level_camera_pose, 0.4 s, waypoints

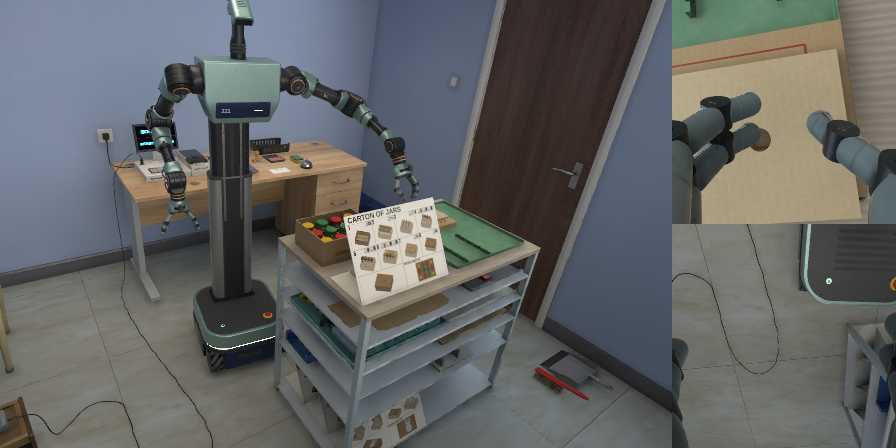R -605 949 1730, 1 100 0, 84 -1 54, 126, tips 0 -75 146, 12 74 147, -12 74 147. L 392 742 1827, 34 85 -40, -89 15 -43, 30, tips 0 24 145, 12 -23 147, -12 -23 147. Base. Camera 1751, 4 45 89, 100 -9 0
R349737683501600500584499554126t500500500i500500500m500500500 L598685707534585460411515457030t500500500i500500500m500500500 B500500500

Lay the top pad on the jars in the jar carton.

R349737683501600500584499553126 L610694719535582455409518464030t500500499i500500501m500500501
